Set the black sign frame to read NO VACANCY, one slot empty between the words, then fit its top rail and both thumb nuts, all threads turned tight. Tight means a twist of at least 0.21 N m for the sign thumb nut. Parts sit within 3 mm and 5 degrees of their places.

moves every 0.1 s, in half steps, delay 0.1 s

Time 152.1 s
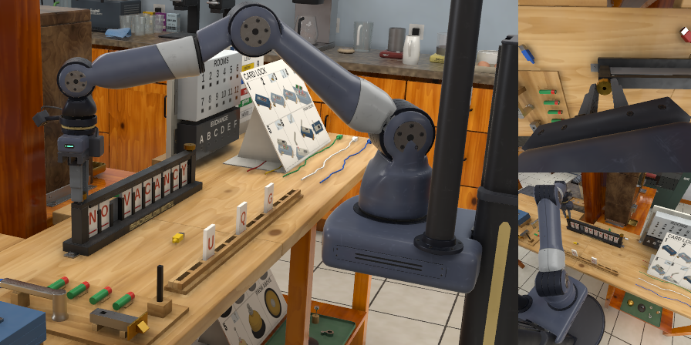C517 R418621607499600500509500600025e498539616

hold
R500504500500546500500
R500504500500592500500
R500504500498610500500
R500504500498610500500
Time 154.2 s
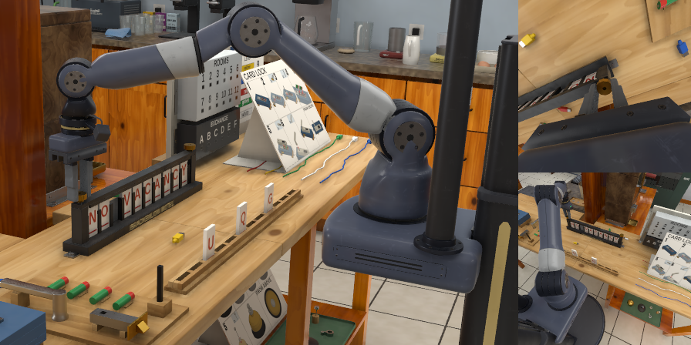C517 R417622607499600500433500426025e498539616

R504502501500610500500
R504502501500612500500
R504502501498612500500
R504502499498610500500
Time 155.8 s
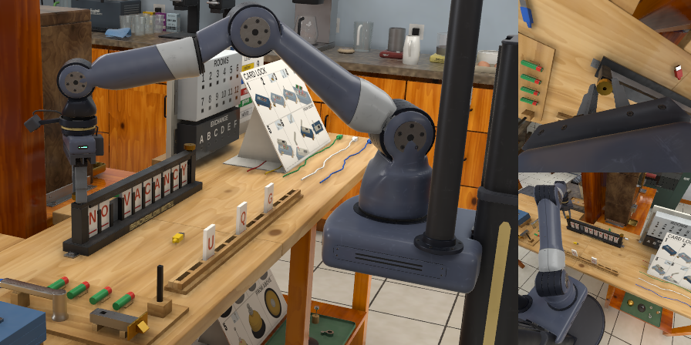C517 R417622607500600500466500594035e498539616

hold
R502496502500494500500
R502498502500454500500
R502498502500412500500
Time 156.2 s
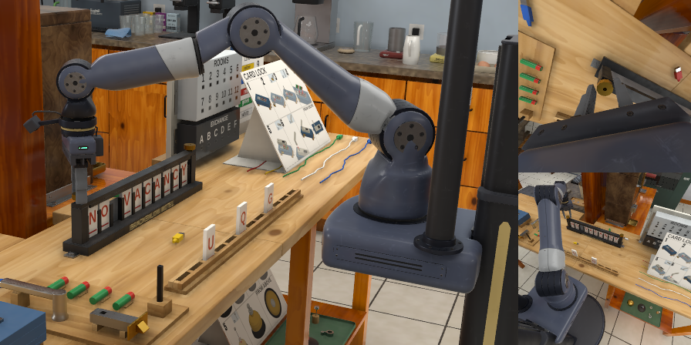C517 R417622607500600500453500588035e498539616

R502498502498394500500
R502498500498392500500
R502498502500390500500
R502498502500390502500
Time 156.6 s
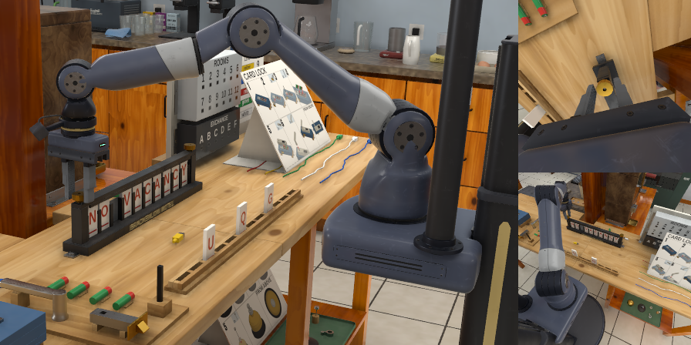C517 R417622607500600500403500525035e498539616

R502498502500390500500
R504496499500390500500
R502498500500390500500
R502498502500392500500
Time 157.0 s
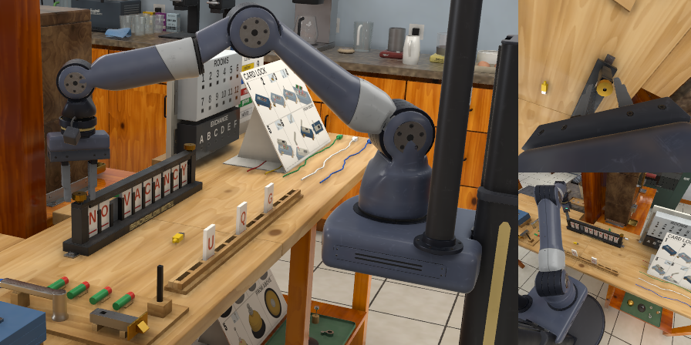C517 R417622607500600500417500445035e498539616

R502498502500392500500
R502498502500390500500
R502498502500390500500
R502498502500392500500
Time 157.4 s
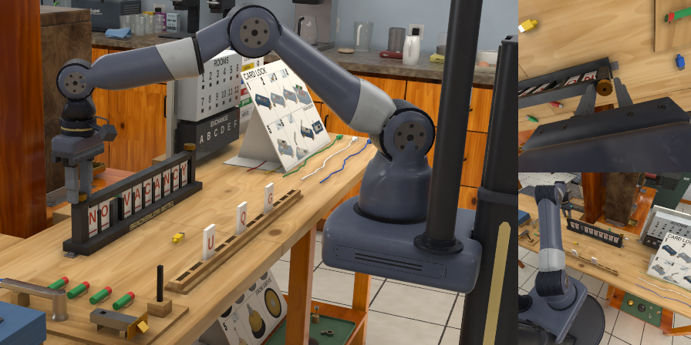C517 R417622607500600500484500401035e498539616

R502498502498390500500
R502498500500390500500
R502498502500390500500
R502498500500390500500
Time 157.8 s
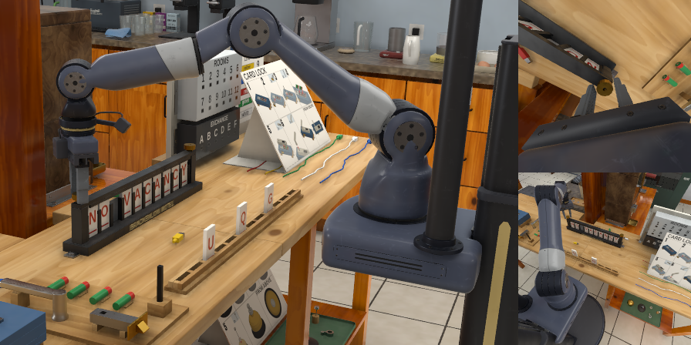C517 R417622607500600500563500422035e498539616

R502498502500390500500
R502498502500392502500
R502498502500390502500
R502496502500390500500
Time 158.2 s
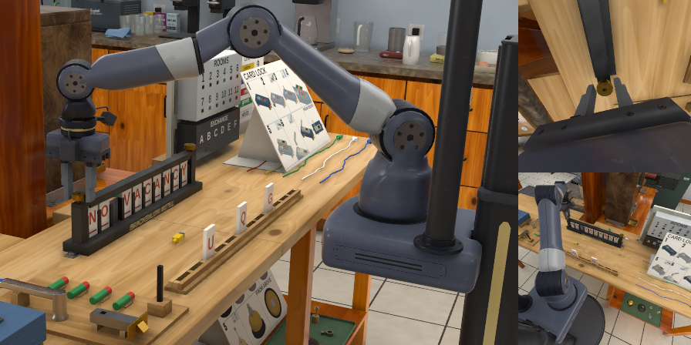C517 R417622607499600500600501494035e498539616

R504498499500390500500
R502498502500392500500
R502498502500390500500
R502498502500392500500
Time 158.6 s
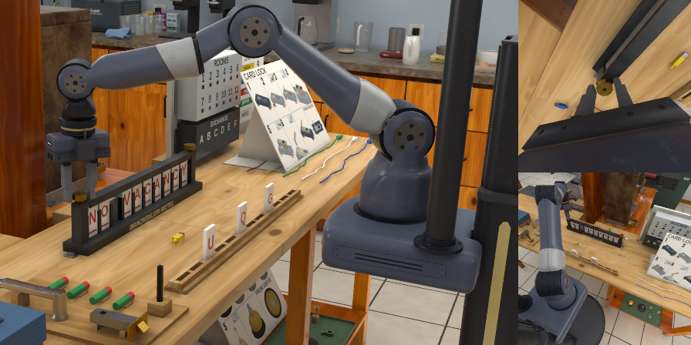C517 R417622607500600500571500570035e498539616

R502498500500390500500
R502498500500396500500
R502498502498436500500
hold
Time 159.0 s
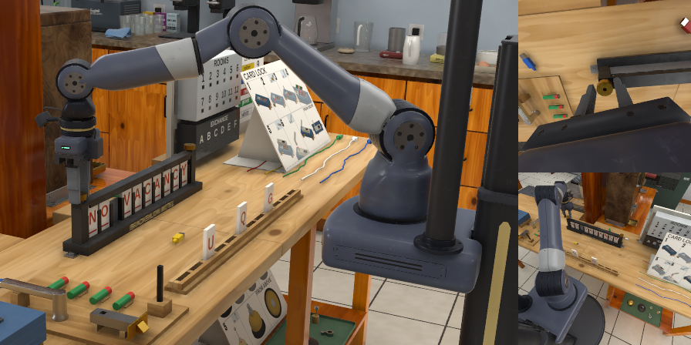C517 R417622607500600500510500599035e498539616

R502498502500498502500
R502498500500500502465
R502496500500500500500
hold
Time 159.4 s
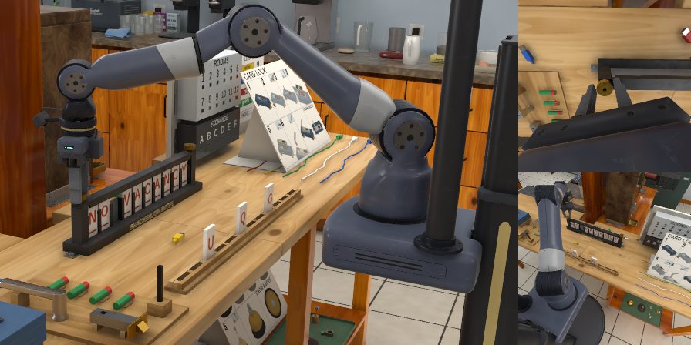C517 R417622607499600500509500600028e498539616

R502498502
hold
hold
R502498502500546500500
R502498502500594500500
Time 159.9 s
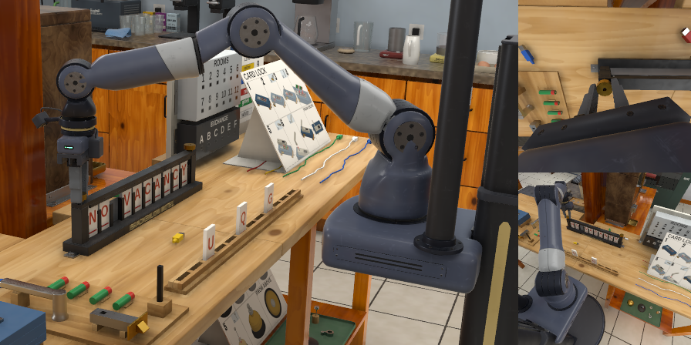C517 R417622607499600500523500597027e498539617

R502498502500610500500
R502498502500608500500
R502498502500610500500
R502498502500610500500
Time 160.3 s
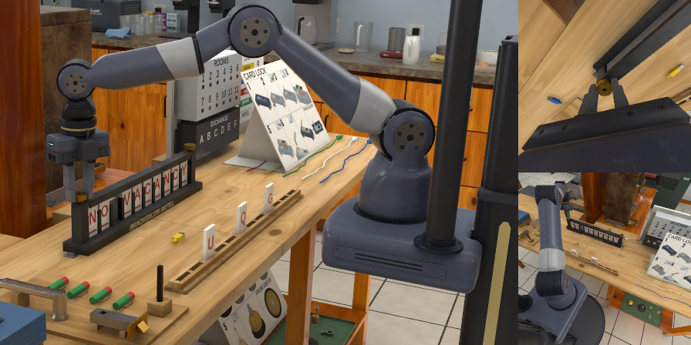C517 R417622607499600500587501549027e498539617

R502498502500610500500
R502498502500610500500
R502498502500608500500
R502498502500608500500
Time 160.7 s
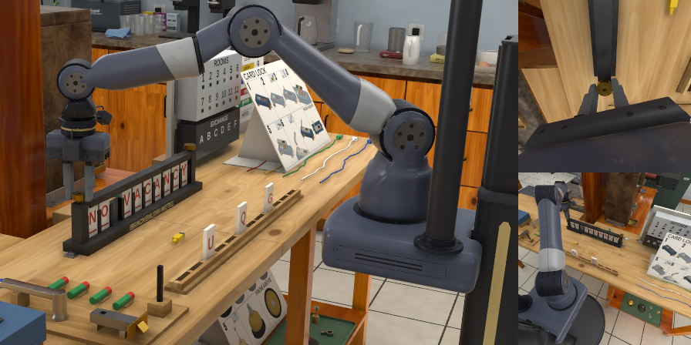C517 R417622607499600500595501468027e498539616

R502498502500610500500
R502498502500610500500
R502498502500610500500
R502498502500610500500
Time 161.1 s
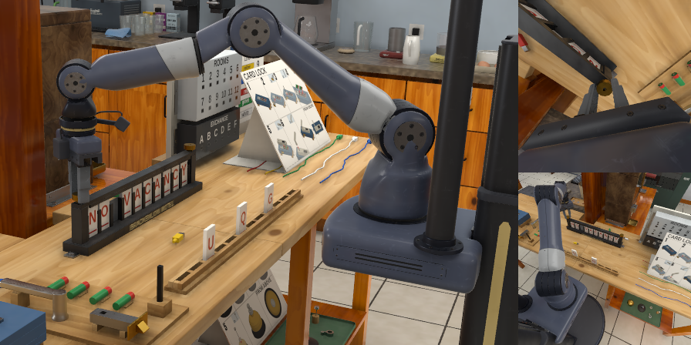C517 R417622607499600500540500408027e498539616

R502498502500608500500
R502498502500608500500
R502496502500610500500
R502496502500610500500
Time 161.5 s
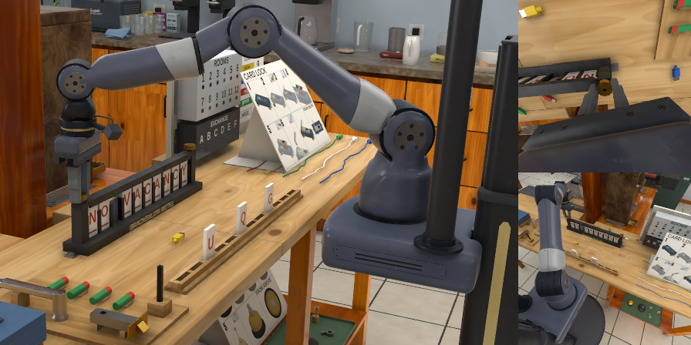C517 R417622607500600500459500409027e498539616

R502496502500610500500
R502496502500610500500
R502496502500610500500
R502496502500610500500
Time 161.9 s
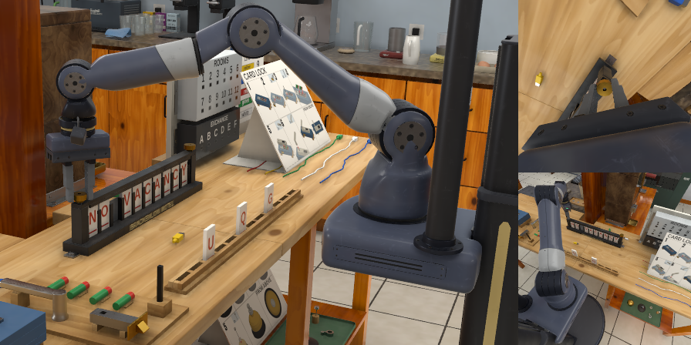C517 R417622607500600500405500469027e498539616

R502496502500610500500
R502496502500610500500
R502496502500610500500
R502496502500608500500
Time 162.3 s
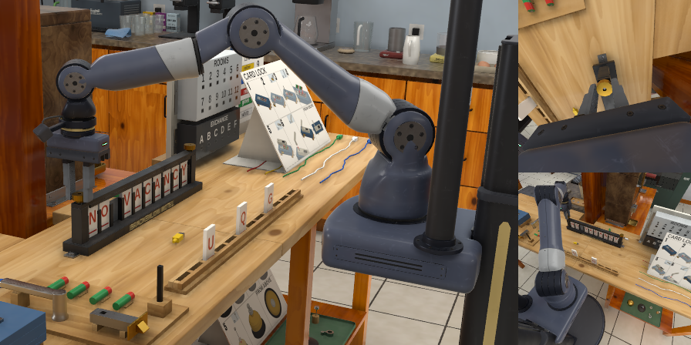C517 R417622607500600500414500550027e498539616

R502496502500610500500
R502496502500602500500
R502496502500562500500
R502496502500522500500
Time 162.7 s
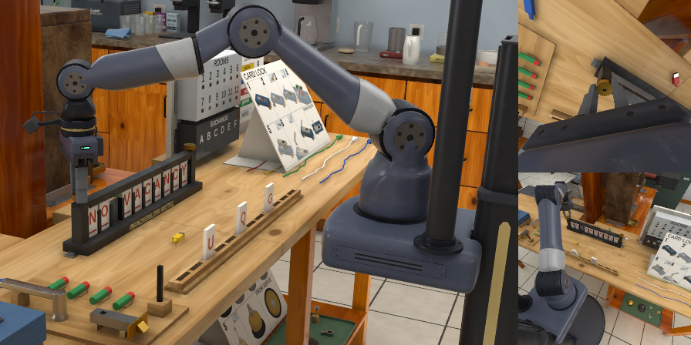C517 R417622607500600500465500594027e498539617

hold
hold
R502496502500500500510
R502496502500500500508
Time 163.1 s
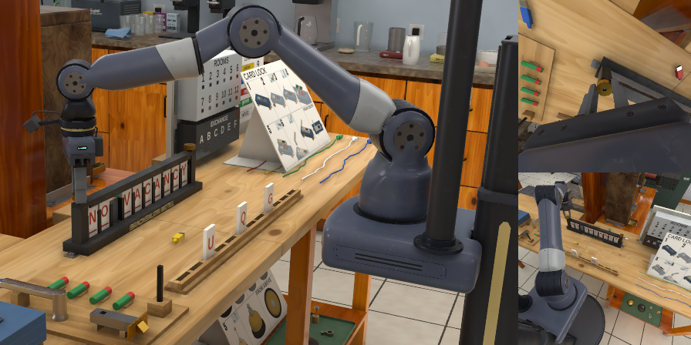C517 R417622607500600500466500594029e498539617

hold
hold
R504500499500492500500
R504498499500454500500
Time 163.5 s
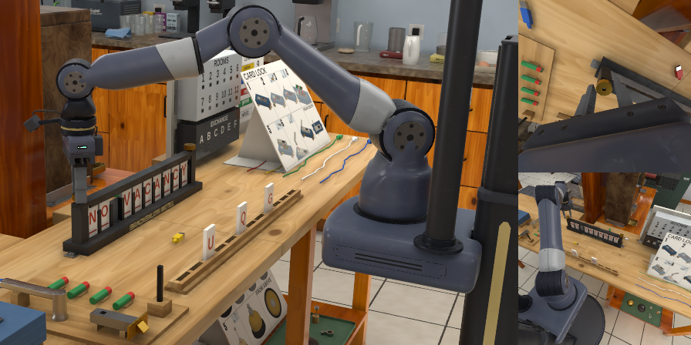C517 R417622607500600500464500593035e498539617

R502498502500412500500
R502498502500394500500
R502498502500392500500
R502498500498390500500
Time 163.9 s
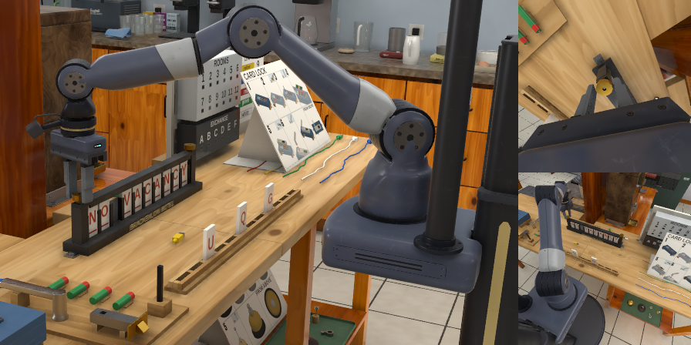C517 R417622607500600500411500545035e498539616

R502498500498390500500
R502498502500390502500
R502498502500390502500
R502498502500392500500
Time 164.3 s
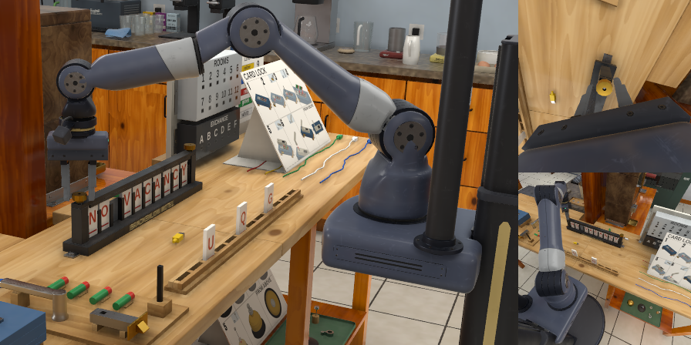C517 R417622607499600500407499464035e498539616

R502498502500390500500
R502498502500392500500
R504498501500390500500
R504498501500392500500
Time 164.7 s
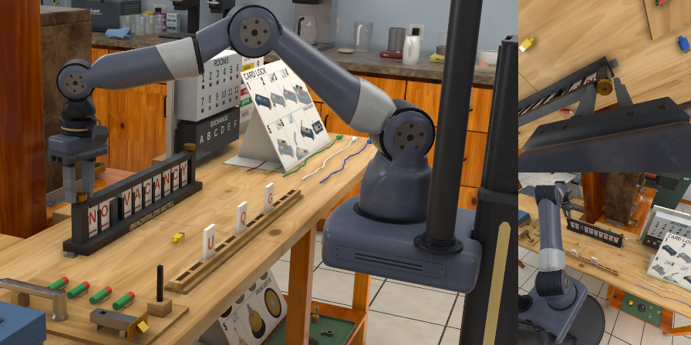C517 R417622607499600500464500407035e498539617

R502498500500390500500
R502498500500390500500
R502498502500392500500
R502498502500390500500
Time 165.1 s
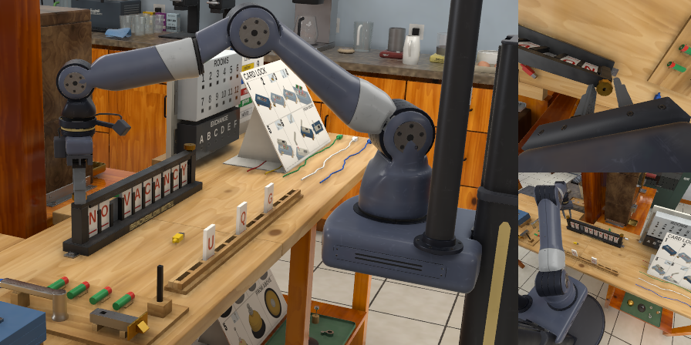C517 R417622607500600500545500411035e498539616

R502498502500390500500
R502498500500390500500
R502498500500392502500
R502498502500392502500
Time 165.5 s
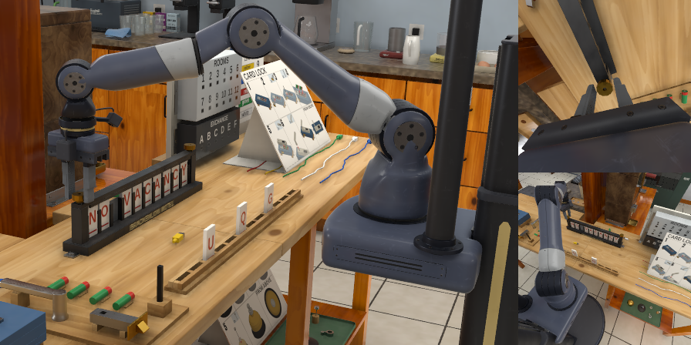C517 R417622607500600500596501473035e498539616

R502498502500390500500
R502498502500390500500
R502498502500390500500
R502498502500390500500
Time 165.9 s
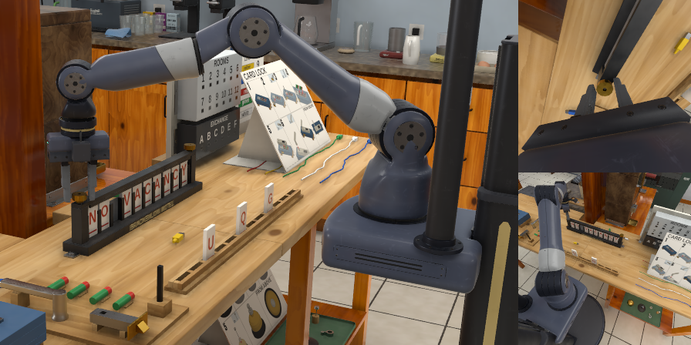C517 R417622607500600500584500554035e498539616

R502498502500392500500
R502498500500390500500
R502498500500398500500
R502498502498436500500
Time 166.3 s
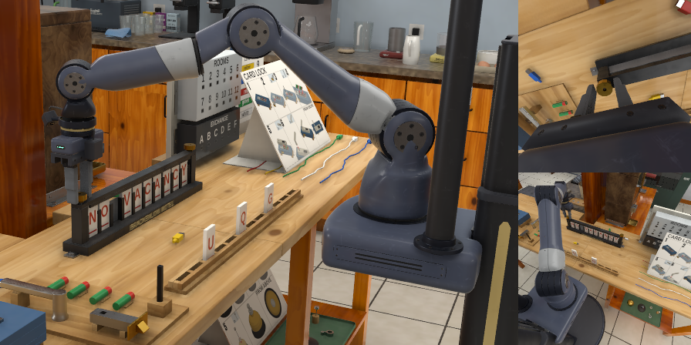C517 R417622607500600500519500598035e497539616

hold
hold
R502498500500500500465
hold
